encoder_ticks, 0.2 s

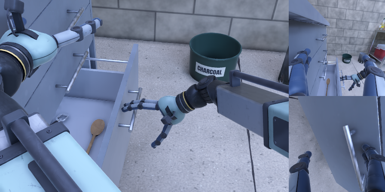R joints 19 64 180 57 -57 -80, 686 -213 176, 52 56 -64, 63 26 73, 126, tips 0 -75 146, 12 72 147, -12 74 147. L joints 4 95 15 81 -54 11, 642 19 613, 66 -75 -7, -75 -66 3, 126, tips 0 75 145, 12 -74 147, -12 -74 147. Torso joints 269. Camera 88 238 910, 61 -47 -64, -60 -80 1
2270,2780,180,2700,1402,1133,126,0,-75,146,12,72,147,-12,74,147,2097,3129,15,2973,1435,2170,126,0,75,145,12,-74,147,-12,-74,147,269

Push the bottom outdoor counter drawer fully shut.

2198,2789,211,2723,1455,1166,126,0,-75,146,12,76,146,-12,74,147,2097,3129,16,2973,1435,2170,126,0,75,145,12,-74,147,-12,-74,147,269
